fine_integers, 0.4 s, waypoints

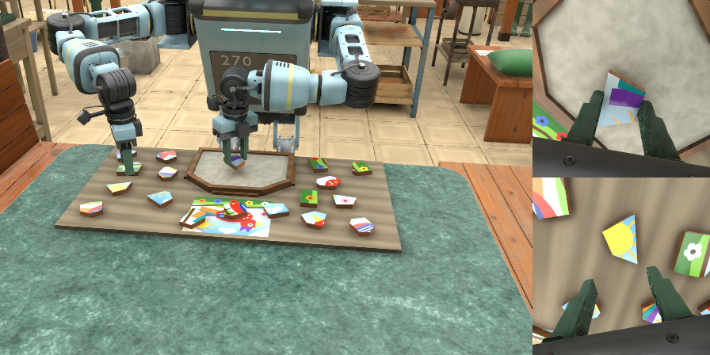R 536 -268 91, -1 0 -100, -88 -47 0, 55. L 427 -8 71, 0 0 -100, -64 77 0, 39. Base. Camera 1633 176 716, -86 -7 -50, -10 100 2
53643,-26778,9137,26888,-16234,-104,5513,42678,-829,7126,10642,-29545,-41,3867,0,0,0

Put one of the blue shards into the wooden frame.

54879,-30015,6729,25895,-17900,19,5513,42260,-8835,7197,1678,-31433,-34,29,5,-32,-1
